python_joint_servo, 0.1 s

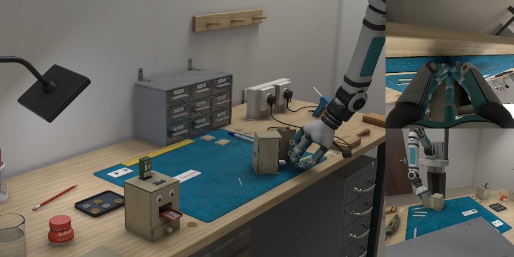R joints -20 59 102 -91 -30 22, 546 306 27, 9 56 -82, -9 83 55, 9, tips 0 -13 146, 11 -4 146, 7 10 146, -7 10 146, -11 -4 146. Torso joints 749. Camera -949 709 618, 95 -6 -31, -6 -100 1
arm.servo_j([-0.341, 1.029, 1.783, -1.589, -0.524, 0.386])
arm.gripper.move(0.009)
arm.move_thumb(0.000, -0.013, 0.146)
arm.move_index(0.011, -0.004, 0.146)
arm.move_middle(0.007, 0.010, 0.146)
arm.move_ring(-0.007, 0.010, 0.146)
arm.move_little(-0.011, -0.004, 0.146)
torso.move(0.749)

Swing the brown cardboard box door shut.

arm.servo_j([-0.345, 1.039, 1.780, -1.543, -0.547, 0.353])
arm.gripper.move(0.000)
arm.move_thumb(0.000, -0.010, 0.145)
arm.move_index(0.007, -0.002, 0.144)
arm.move_middle(0.005, 0.006, 0.144)
arm.move_ring(-0.006, 0.008, 0.145)
arm.move_little(-0.007, -0.002, 0.144)
